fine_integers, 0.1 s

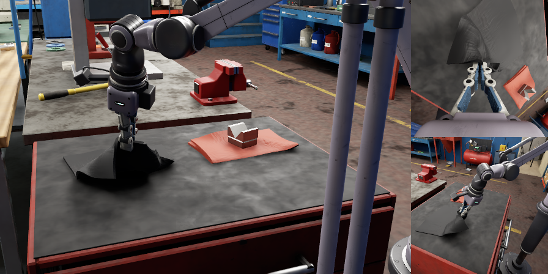R 472 354 104, 38 -1 -92, 78 -53 33, 3. Camera -351 478 411, 89 -31 -34, -33 -94 0
47151,35359,10388,25422,13993,4948,280

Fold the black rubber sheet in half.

43956,35623,9011,24960,14140,5410,0
